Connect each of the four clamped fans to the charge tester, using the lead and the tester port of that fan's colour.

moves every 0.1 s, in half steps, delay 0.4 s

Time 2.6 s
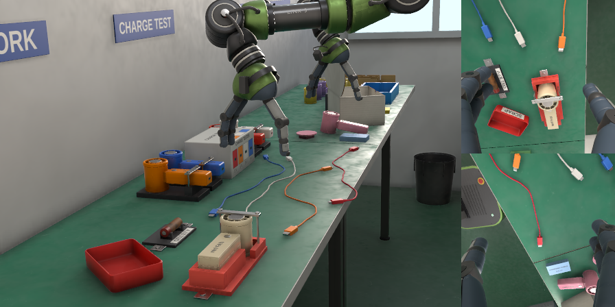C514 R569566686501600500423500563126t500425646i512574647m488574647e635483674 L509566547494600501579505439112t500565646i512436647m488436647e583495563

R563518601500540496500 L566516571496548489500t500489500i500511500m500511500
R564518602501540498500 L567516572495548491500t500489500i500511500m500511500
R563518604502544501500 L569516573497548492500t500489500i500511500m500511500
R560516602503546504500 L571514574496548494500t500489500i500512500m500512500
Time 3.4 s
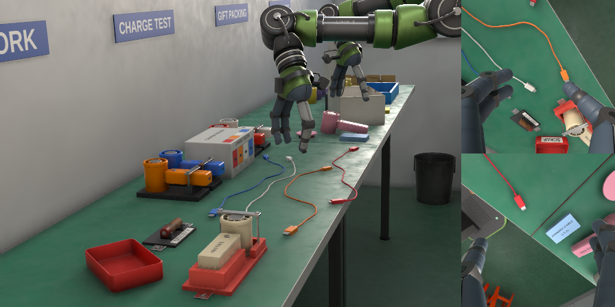C514 R587572721503600498459503591126t500425646i512574647m488574647e645485692 L530571570496600501539502408059t500539646i512462647m488462647e610508571

R514502522 L567516572499548497500t500496500i500504500m500504500
L569516573499548497500t500491497i500507498m500507498
L569514573501548498500t500482493i500515496m500515496
R503498499 L569516573501548498500t500497499i500503499m500503499
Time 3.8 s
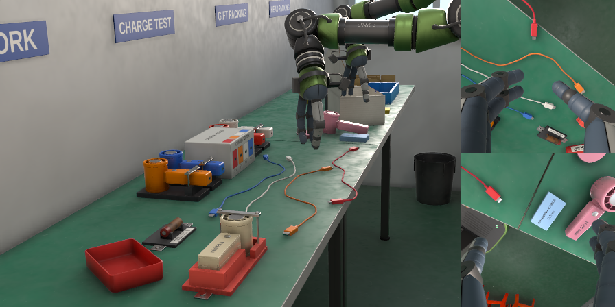C514 R594574734501600500481500598126t500425646i512574647m488574647e651486698 L542573583498600500513500401033t500526646i512475647m488475647e621511572

L569514573501550498500t500507503i500496502m500496502
L569516573501550498500
L569516573501548498500
L569516573503548499500
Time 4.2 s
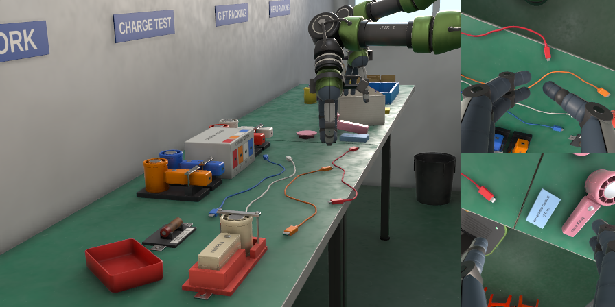C514 R595575736500600500484500599126t500425646i512574647m488574647e652486700 L553576595499600499486499401008t500511641i512486644m488486644e630512571

L569516573503548499500
L569516573503548499500
L567516572503548499500
L567516572500548500500
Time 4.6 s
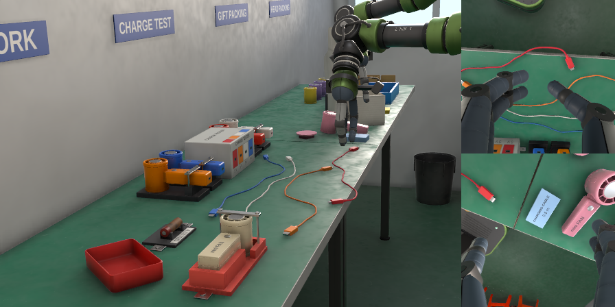C514 R595575736500600500484500599126t500425646i512574647m488574647e652486700 L564578607500600499459499409024t500521645i512480647m488480647e636512568

L567514572500548500500
L569514573501548498500
L569514573503548499500
L569516573503548499500
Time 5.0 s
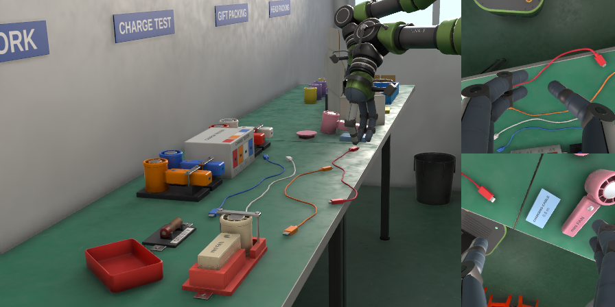C514 R595575736500600500484500599126t500425646i512574647m488574647e652486700 L575581619500600500436500423024t500521645i512479647m488479647e638512565

L567516572503548499500
L565516569501548498500
L562514565501548498500
L553512556500546500500
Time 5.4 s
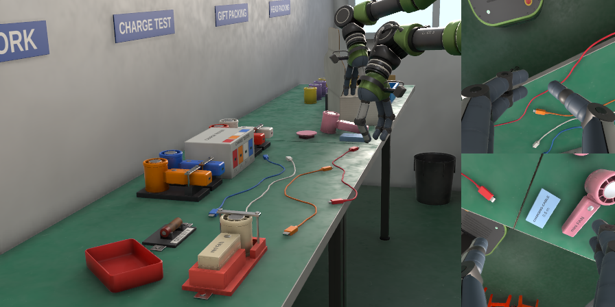C514 R595575736500600500484500599126t500425646i512574647m488574647e652486700 L586584631500600499417499444024t500521645i512479647m488479647e637512565

L546508548502540501500
L532506531500530500500
L519502516
L508500506501508498500
